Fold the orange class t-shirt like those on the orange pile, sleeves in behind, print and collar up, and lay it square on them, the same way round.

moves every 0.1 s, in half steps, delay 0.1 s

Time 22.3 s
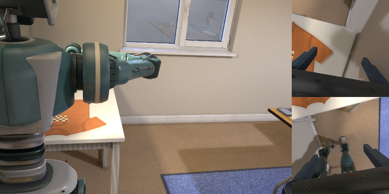C523 R437621505500600500597500522110e511576511 L332639535500600501402500478110e375539492

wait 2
B500498500
B501496500
B501493500
B501491500
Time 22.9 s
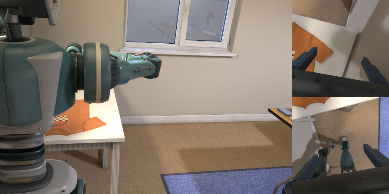C523 R438621506500600500597500522110e512576511 L333639535500600501402501478110e376539492

B501489500
B501488500
B502486500
B502484500
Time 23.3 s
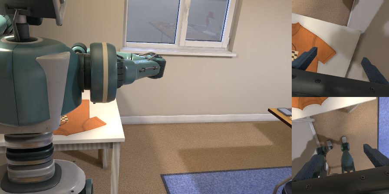C523 R443621508500600500597500522110e518576513 L339639537500600501402501478110e382539494

B502482500
B502479500
B503477500
B503476500
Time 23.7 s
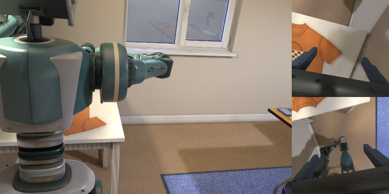C523 R451621510500600500597500522110e524576515 L346639539500600501402501478110e388539496

B503475500
B503473500
B503472500
B504470500
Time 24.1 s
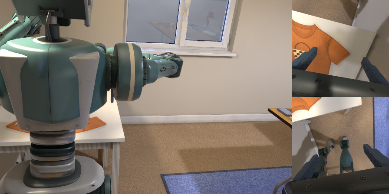C523 R463621514500600500597500522110e537576520 L359639544500600501402501478110e401539501

B504469500
B504468500
B504467500
B504465500
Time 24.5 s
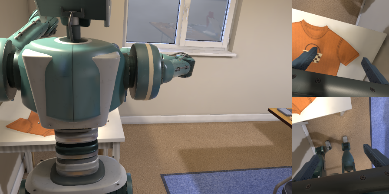C523 R475621518500600500597500522110e547576523 L370639548500600501402501478110e411539504

B504464500
B504463500
B504462500
B505461500
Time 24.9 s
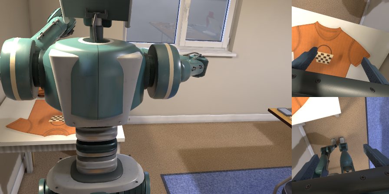C523 R492621524500600500597500522110e566576530 L387639554500600501402501478110e430539511

B505461500
B505460500
B505460500
B505460500
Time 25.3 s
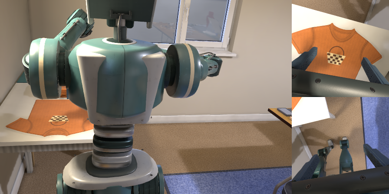C523 R508621530500600500597500522110e583576536 L404639560500600501402501478110e447539517

B504460500
B504460500
B505459500
B505459500
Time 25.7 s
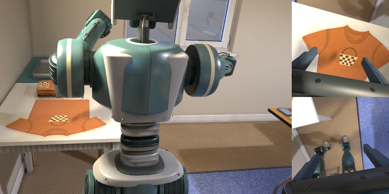C523 R525621536500600500597500522110e599576541 L421639565500600501402500478110e463539522

B505460500
B505461500
B505461500
B504462500
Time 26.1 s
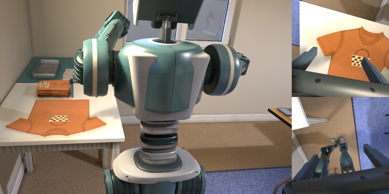C523 R540621541500600500597500522110e612576546 L435639570500600501402500478110e476539527

B504462500
B504463500
B505464500
B504465500
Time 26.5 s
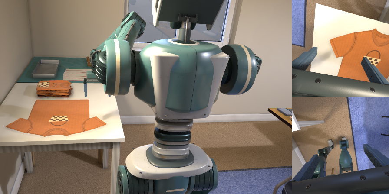C523 R557621547500600500597500522110e632576553 L453639576500600501402500478110e496539533

B504466500
B504467500
B504468500
B503470500
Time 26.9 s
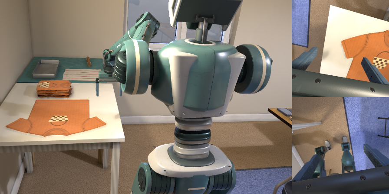C523 R571621552500600500597500522110e645576557 L467639581500600501402500478110e509539538

B503472500
B503473500
B503475500
B503476500
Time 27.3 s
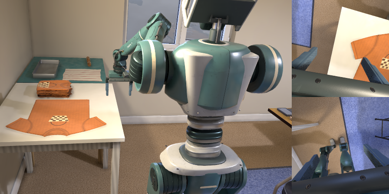C523 R581621555500600500597500522110e654576560 L477639585500600501402500478110e518539541

B503478500
B503480500
B502482500
B502483500
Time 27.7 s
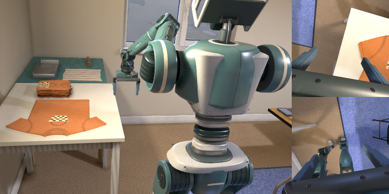C523 R591621559500600500597500522110e665576564 L487639588500600501402500478110e529539545

B502485500
B502487500
B501490500
B501492500
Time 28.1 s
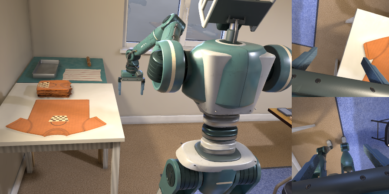C523 R596621561500600500597500522110e670576566 L492639590500600501402500478110e534539547

B500493500
B500495500
hold
B501499501
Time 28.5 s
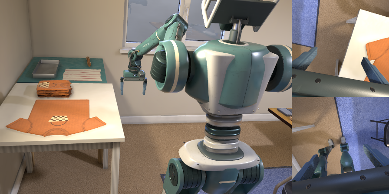C523 R599621561500600500597500522110e673576567 L495639591500600501402500478110e537539548

B503498503
B505495507
B507492512
B510489516
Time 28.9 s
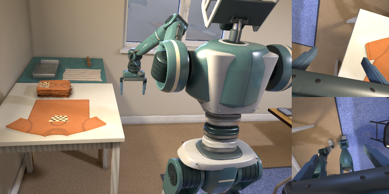C523 R598621563500600500597500524110e673576569 L494639591500600501403501477110e537539548

B512486519
B515484522
B517482526
B519480530
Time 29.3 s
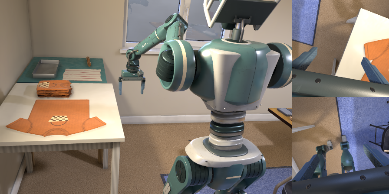C523 R598621571500600500595500530110e672576580 L492639592500600501404501471110e537539552

B521477533
B524475536
B526473539
B528472542
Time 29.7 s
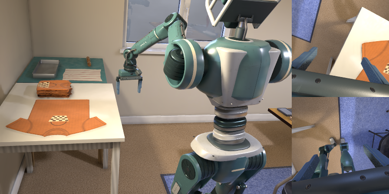C523 R595621586500600500591500541110e667576606 L487639594500600501409501460110e537539561

B529470544
B531468547
B532467548
B534466551
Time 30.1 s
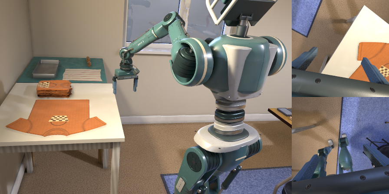C523 R589621603500600500585500553110e657576633 L481639596500600501415501447110e536539570

B535465552
B536464554
B536463554
B536463555
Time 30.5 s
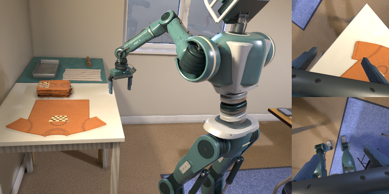C523 R581621619500600500576500565110e646576655 L475639597500600501424501436110e533539577

B537463556
B537463555
B537462555
B537462555
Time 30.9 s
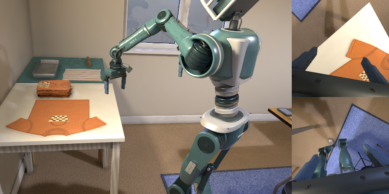C523 R569621637500600500564500577110e627576683 L468639597500600501436501424110e529539587

B537463555
B536464554
B535465553
B534466552
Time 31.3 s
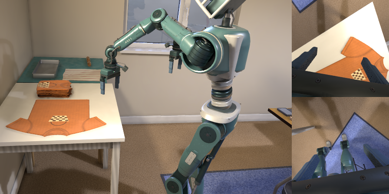C523 R554621652500600500550500587110e603576708 L461639596500600501449501414110e522539597

B533466550
B531467547
B530469545
B529471544
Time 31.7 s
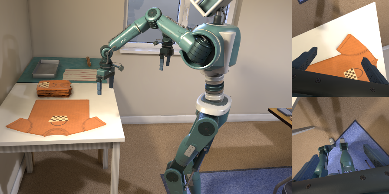C523 R536621664500600500535500594110e572576729 L454639593499600501464501407110e514539605

B527473541
B525474538
B522476534
B520478531
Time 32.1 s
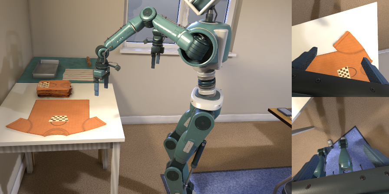C523 R524621670500600500525500597110e556576738 L450639591499600501475501403110e509539609

B518481528
B516483525
B513486521
B511488518
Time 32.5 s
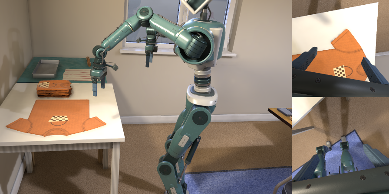C523 R514621674500600500517500599110e540576744 L447640589499600501483501402110e504539612

B509490513
B507493510
B504496506
hold
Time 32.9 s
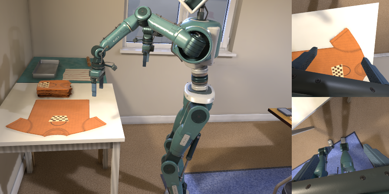C523 R510621676500600500513500599110e531576747 L446639588499600501486500401110e501539613

hold
hold
hold
hold
B504498502
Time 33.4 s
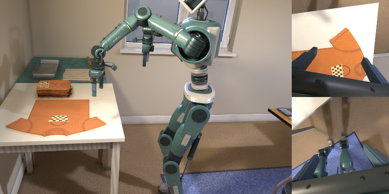C523 R510621676500600500513500599110e530576747 L446639588499600501487500401110e501539613

B513494508
B525489515
B537484522
B546481527
